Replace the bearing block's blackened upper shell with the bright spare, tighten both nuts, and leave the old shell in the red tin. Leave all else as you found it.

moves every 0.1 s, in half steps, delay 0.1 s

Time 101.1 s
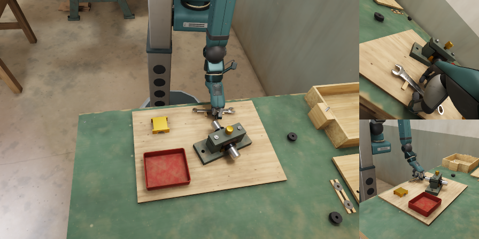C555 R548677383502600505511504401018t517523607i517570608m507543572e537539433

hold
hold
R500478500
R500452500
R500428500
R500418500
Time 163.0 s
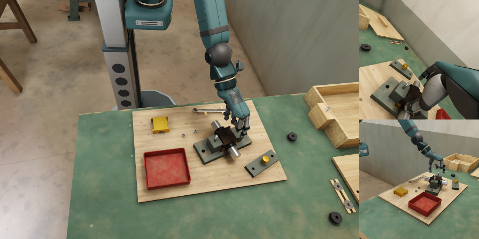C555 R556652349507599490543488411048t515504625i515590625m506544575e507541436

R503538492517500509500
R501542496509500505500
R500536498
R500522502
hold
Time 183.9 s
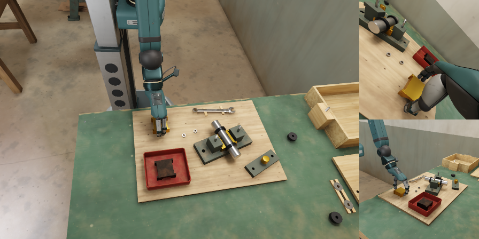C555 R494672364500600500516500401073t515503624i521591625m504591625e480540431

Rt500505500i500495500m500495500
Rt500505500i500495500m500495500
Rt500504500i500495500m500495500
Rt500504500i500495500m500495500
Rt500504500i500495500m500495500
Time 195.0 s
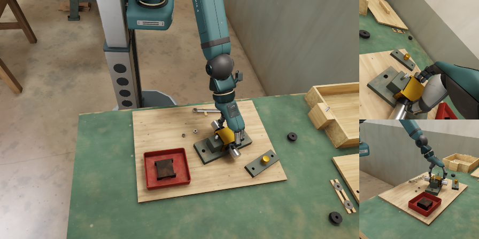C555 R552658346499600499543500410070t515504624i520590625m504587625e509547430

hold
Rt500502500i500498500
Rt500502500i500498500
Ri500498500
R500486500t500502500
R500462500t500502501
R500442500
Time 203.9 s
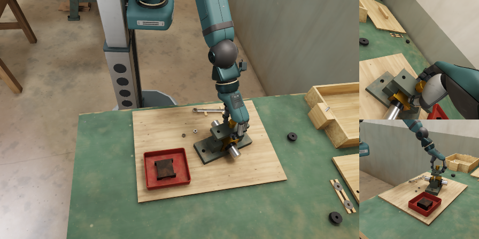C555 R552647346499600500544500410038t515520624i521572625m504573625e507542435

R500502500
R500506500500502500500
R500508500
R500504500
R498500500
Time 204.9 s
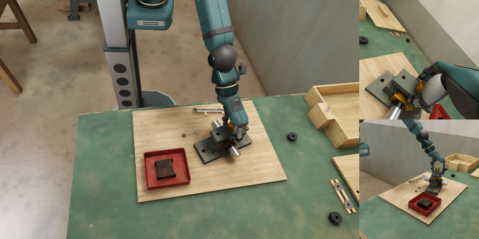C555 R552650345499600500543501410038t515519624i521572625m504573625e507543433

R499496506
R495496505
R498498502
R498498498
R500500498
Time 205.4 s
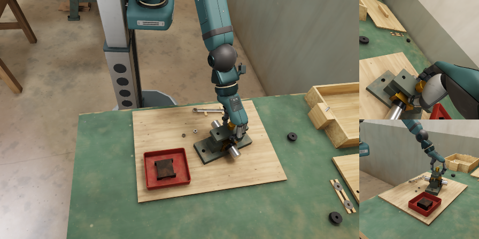C555 R552651346499600500543500410038t515519624i521572625m504573625e507543433

R500502500
hold
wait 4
R500494502
hold
hold
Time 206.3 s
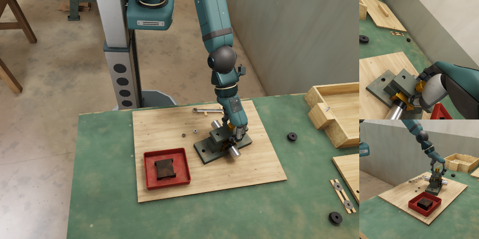C555 R552652346499600500543500410038t515519624i521572625m504573625e508544433

hold
R500500500
R500506500
R500510502
R500510502
R498510502
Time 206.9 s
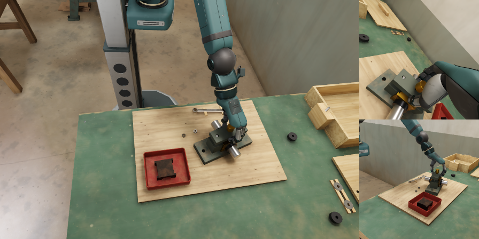C555 R552654346499600500543501410038t515519624i521572625m504573625e508545432

R498508500
R500506500
R500504502
R500500502
hold
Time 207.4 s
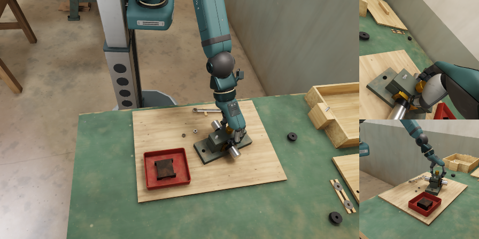C555 R552656346499600500543500410038t515519624i521572625m504573625e508546431

hold
R500496500
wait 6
Rt501526493i500483496
R500500500t500518496i500488497m500493498
Rt500505499i500496499m500498499
Rt500499500i499501500m500501500
Rt500497500i499504500m500504500
Rt500495500i500506500m500505500
Rt500491500i500512500m500511500
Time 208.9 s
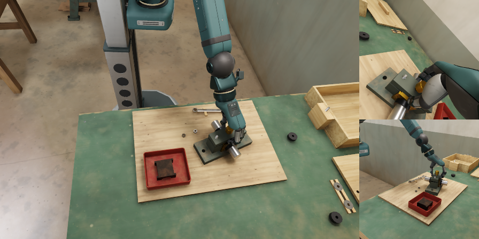C555 R552656346499600500543500410043t515517624i521574625m504575625e508546431

Rt500493500i500508500m500508500
Rt500496500m500505500
hold
Rt500501500i500499500
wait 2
R500480502
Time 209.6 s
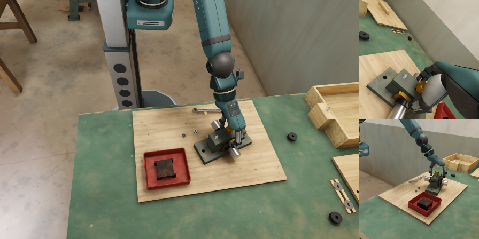C555 R552656346499600500543500410059t515510624i521583625m504584625e508546431

R498458502
R491442507494502497500
R482442511491504495500
R471454518487504492500
R466470521483504491500
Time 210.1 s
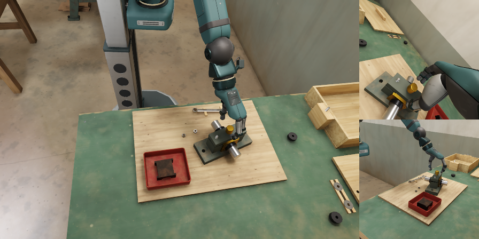C555 R549645347502600495541495409058t515510624i521583625m504584625e506540436

R466482521483504491500
R471488518487504494500
R482494509492502497500
hold
hold
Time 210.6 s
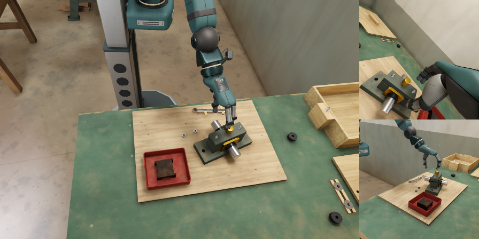C555 R543641351507598484538482409058t515510624i521583625m504584625e501533442

R500500500
hold
Rt500497501i500504501m500495498
Rt500491501i498511501m500481489
Rt500483500i496518500m501463468
Rt500481498i495517498m502466460
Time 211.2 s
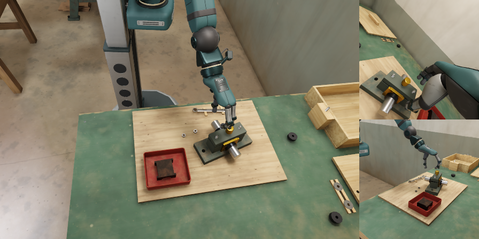C555 R543641351506598484538483409061t515505625i520591626m504571619e501533442

Ri496511497m502480462
hold
hold
Rm500500496
R498500502t500504501i500494501m500500498
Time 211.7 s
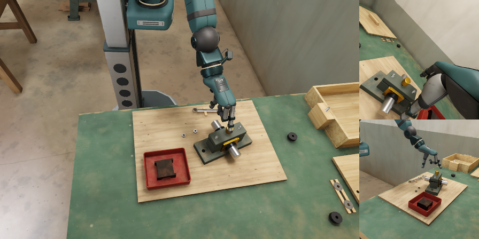C555 R543641351506598484538483409070t515488623i515602625m506543576e501533442

R486506510494502497500t500511501i500488500
R471514518489504494500t500514501i500490500
R458520526483506493500t500512498
R449526531479508493500t500510493i500492489
R445536532479508493500t500511486i500489483
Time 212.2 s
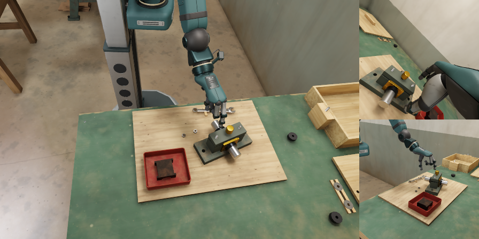C555 R537644354509596475534473410048t515504624i515590625m506544574e499532443

R447548532479508493500t501511484i501489483
R458570526483506493500t501512488i501491490
R473586516488504496500t501512494i501490497
R485586506t501510498i501489500
R494572501t501508499i501495500
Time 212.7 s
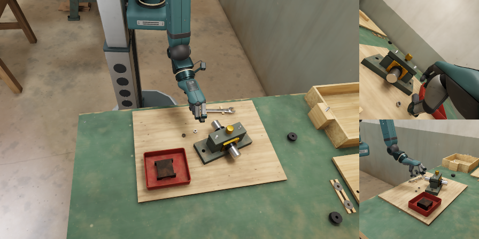C555 R527660360513591461528459413021t516521607i517571607m506544574e499539434

R498542502t500503500i500500499
Rt500499499i501497498m500500499
R500500500t500497500i500498500m500500501
Rt500502500m500500501
Rt500504499i500497500m500500499
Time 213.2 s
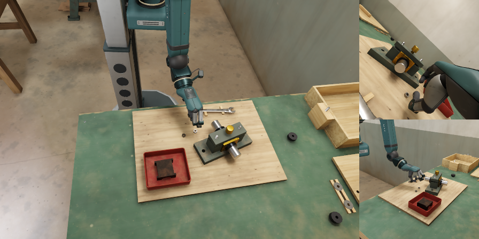C555 R526668360512591460528458413016t517524606i518566607m506543574e501547428

Rt501511496i502491496m500500497
R500502500504500501500t500501499i500498499m500500499
R500504498510500503500t500499501i499503501m500500501
R503508496516500504500
R503510494521500507500
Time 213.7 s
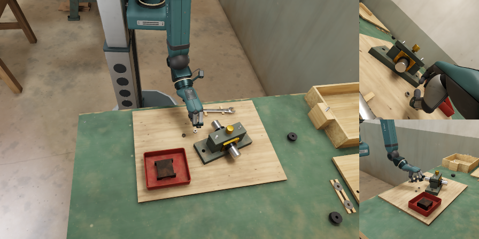C555 R526668360511593464528463412010t517529605i518564607m506543573e501546428

R503512494525500508500i500501501
R501514494527500508500
R501514494529500508500
R501514492527500508500
R503516494525500508500
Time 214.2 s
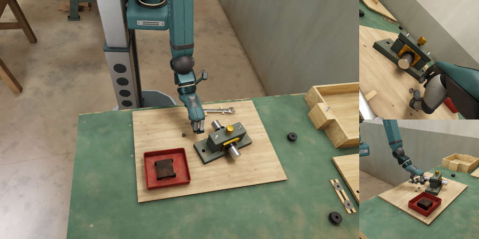C555 R526672359504599487530486406012t517528606i518566608m506543574e500545429

R503518494521500507500
R501522496516500504500
R500526498
R500524500
hold
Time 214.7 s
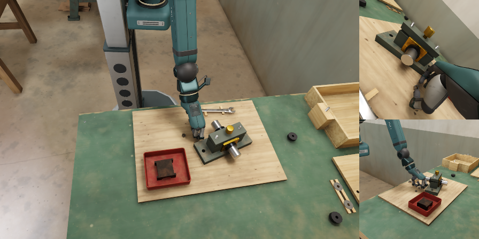C555 R527678359500600500530500405012t517528606i518566608m506543574e501548427

hold
R500500500
hold
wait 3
R500502500
hold
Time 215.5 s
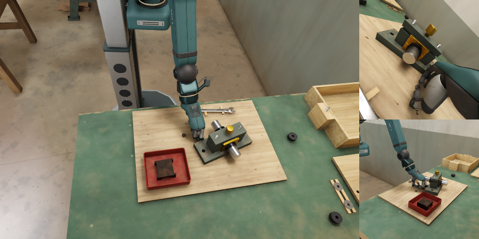C555 R527679359500600500530500405012t517528606i518566608m506543574e501549426

hold
hold
Rt500505500i500495500
hold
Ri500495500
Ri501495500
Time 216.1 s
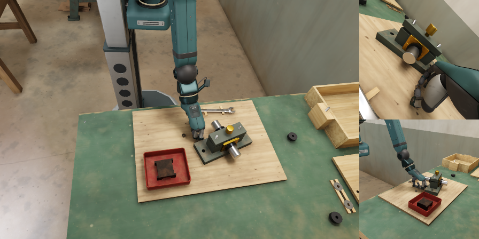C555 R527679359500600500530500405006t517532606i518562608m506543574e501549426

Ri501495500
Rt501497500i501495500
Rt501498500i500499500
Rt501502498i500498498m500500499
Rt500507497i500496497m500500497
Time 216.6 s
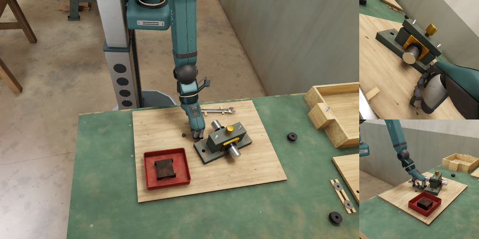C555 R527679359500600500530500405005t518531606i519557608m506543574e501549426

Rt500508497i501494496
Rt500506498m500500497
Rt500507497i501492496m500500497
Rm500500497
Rm500500497
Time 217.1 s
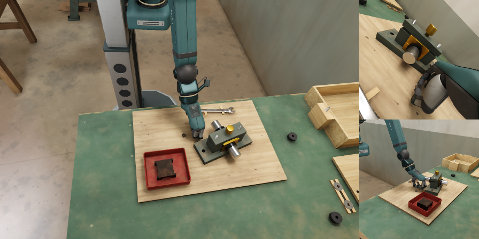C555 R527679359500600500530500405002t518534606i518558608m507544570e501549426

Rm500500497
R500498500
R500494500m500500497
R500486500
R500478500
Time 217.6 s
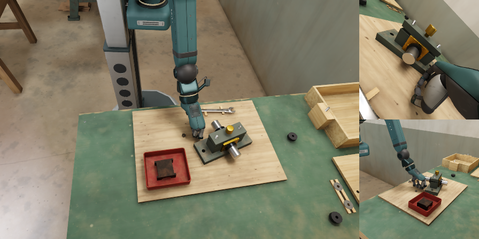C555 R527678359500600500530500405002t518534606i518558608m507544565e501549426

R500468500m500501498
R500454500
R500436500
R500418500
R509408497500498500500
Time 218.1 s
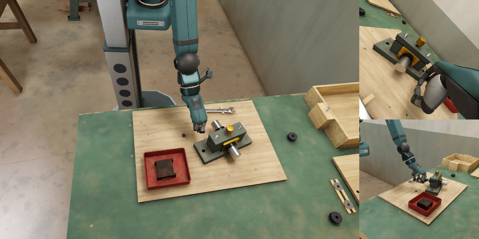C555 R527667359500600500530500405002t518534606i518558608m507545563e500542431

R526408492502494500500
R551426485502490500500
R578458479502486500500
R597484476500484500500
R603496475500484500500
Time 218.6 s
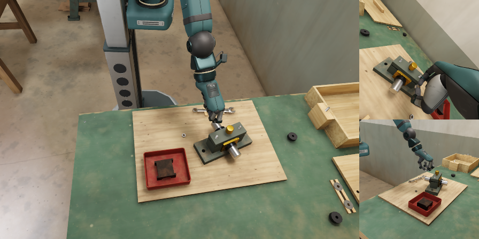C555 R539649356500600500537500407002t518534606i518558608m507545563e500534440

R599498477500486500500
R588500479500488498500
R569508484498492498500
R542522492498494498500
R519524497
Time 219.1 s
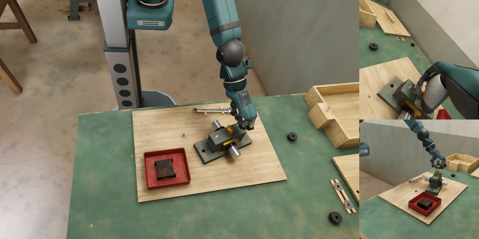C555 R560650350500600500547500412002t518534606i518558608m507545563e510542436

R508516501
hold
hold
hold
R498506500
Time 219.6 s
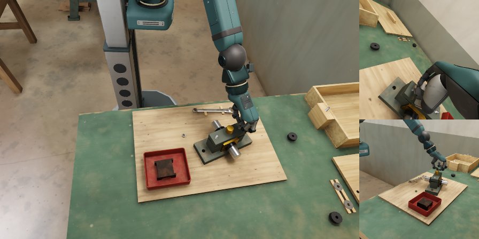C555 R561653350500600500548500412002t518534606i518558608m507545563e512545434

R498510502
R500512500
R502510498
R502506500
R501502504
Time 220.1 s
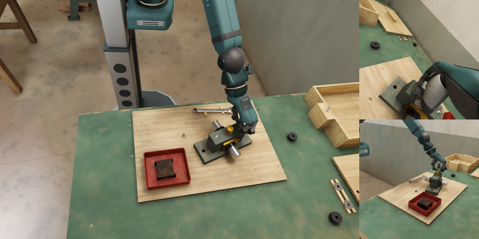C555 R562655350500600500548500412002t518534606i518558608m507545563e512546433

R499502506
R495502503
R496502501
R496504499
hold
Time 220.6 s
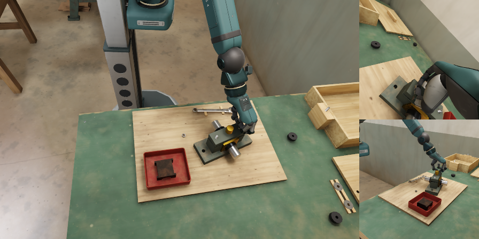C555 R561655350500600500548500412002t518534606i518558608m507545563e512546433

R500504500
hold
R502504502
hold
hold
R500500500
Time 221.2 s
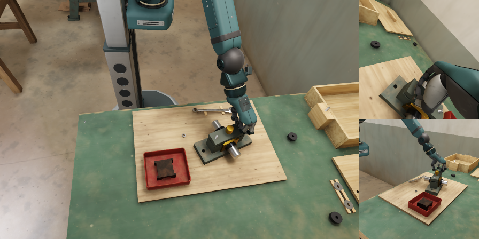C555 R561656350500600500547500412002t518534605i518558608m507545563e512546433

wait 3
Rt500503499i501494497
R502504500t500501500i500499500
Rt500498500i500502500
Rt500496500i499504500
R500504500t500495501i499505499
Rt500496500
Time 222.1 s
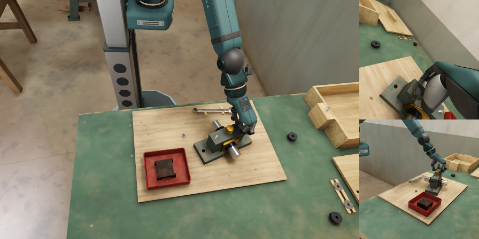C555 R561656350500600500548500412005t517533605i518560608m507545563e512546433

Rt500499500i500503500m500499504
Rm500500506
Rm500500506
Rt500500501m500500506
Rm500499505
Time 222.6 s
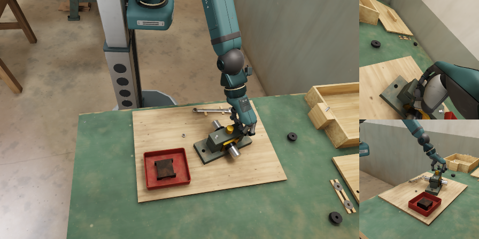C555 R561656350500600500548500412010t517530606i518564608m507544568e512546433

Rm500499504
hold
R501500506
R503502523500498500500m500500501
R498504526
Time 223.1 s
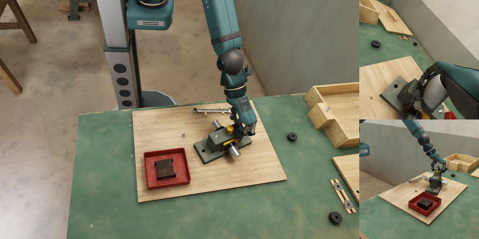C555 R561656351500600500548500412009t517530607i518564608m507543573e512546433

R479502507500502500500
R470502483502506500500i500497499
R485502465i500494498
R515500466500500500500i500494498
R536502487500496500500i500498500
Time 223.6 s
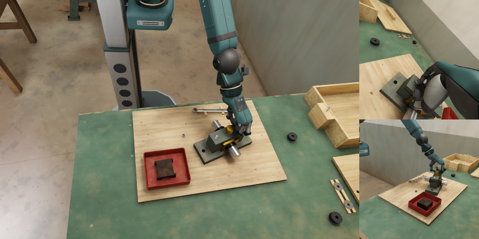C555 R558657350500600500546500411010t517529607i518565608m507543574e511546433

R532502515500494500500i500501500
R511498536t502503499i500501500
R485498534t503503498
R464500513500504500500t501501499
R464500482500506500500
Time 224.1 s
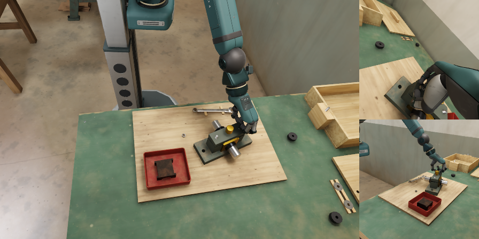C555 R562657353500600500549500413009t517530606i518564608m507543574e513545434

R483502463
R513500466i500495499
R536500489500496500500i500499500
R534500517500494500500
R513496536
